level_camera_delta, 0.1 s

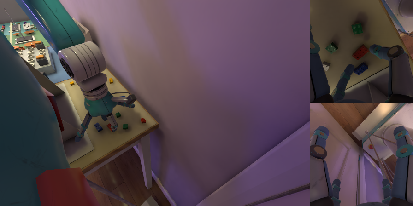R 185 516 -212, -1 100 -1, -68 0 73, 126, tips 0 -73 123, 72 0 123, 0 72 123, -72 0 123. L -149 351 260, 1 100 0, 68 -1 -73, 42, tips 0 28 124, 96 0 109, 0 -28 123, -96 0 109. Base. Head 47 45. Camera 1187, 0 71 71, 100 0 0

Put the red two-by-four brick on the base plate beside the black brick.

R500500500r500500500 L500506501500500500501t500500500i500500500m500500500r500500500 B500500500 E500500
